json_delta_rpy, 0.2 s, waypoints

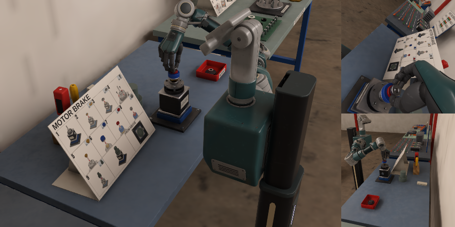R 437 -315 996, 0 0 -100, 5 100 0, 21, tips 15 28 125, 24 64 125, 6 64 125, -10 40 66, -21 39 60. Base. Camera -276 972 1803, 41 -71 -57, -87 -48 -2

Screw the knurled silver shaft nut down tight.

{"arm": {"position": {"x": 0.3, "y": -0.4, "z": -0.1}, "rotation": {"roll": -0.3, "pitch": 0.2, "yaw": -0.7}, "grip": 0.03, "thumb": {"thumb_x": 3.1, "thumb_y": 28.8, "thumb_z": -11.2}, "index": {"index_x": -2.0, "index_y": -14.1, "index_z": -4.9}, "middle": {"middle_x": 0.0, "middle_y": -13.3, "middle_z": -6.3}, "ring": {"ring_x": 0.0, "ring_y": 0.0, "ring_z": -3.0}, "little": {"little_x": 0.9, "little_y": 0.2, "little_z": -3.2}}, "base": {"forward": 0.8, "left": -0.7, "turn_left": 0.0}}
